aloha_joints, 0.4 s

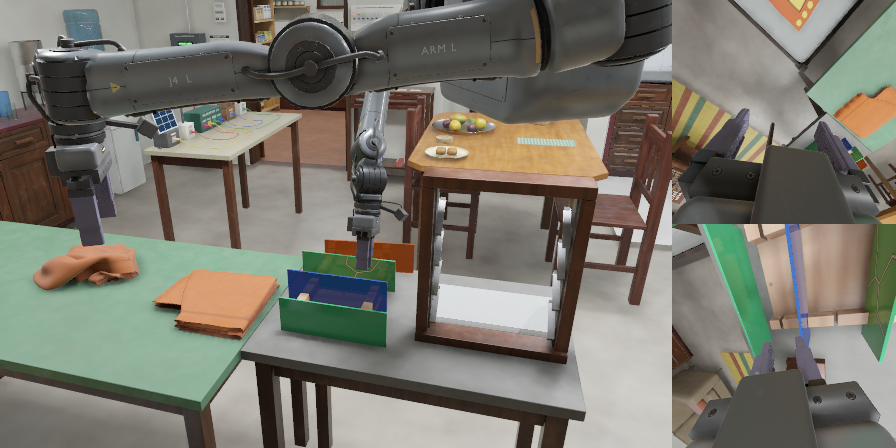R joints -3 78 -68 115 -11 -22 123, 170 -331 920, 14 26 -96, -48 -83 -29, 32. L joints 76 -14 -1 15 -56 -93 70, 667 16 1232, 0 0 -100, 0 -100 0, 94. Torso joints 668. Base. Camera 476 779 1527, -19 -90 -40, -98 22 -2
[1.326, -0.252, -0.024, 0.263, -0.978, -1.617, 1.229, 1.00, -0.056, 1.369, -1.195, 2.015, -0.190, -0.375, 2.151, 0.34, 0.668, 0.000, 0.000, 0.000]

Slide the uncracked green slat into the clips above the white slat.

[1.324, -0.252, -0.026, 0.264, -0.976, -1.614, 1.226, 1.00, 0.240, 1.068, -1.139, 1.927, -0.808, -0.689, 2.483, 0.34, 0.669, 0.000, 0.000, 0.000]
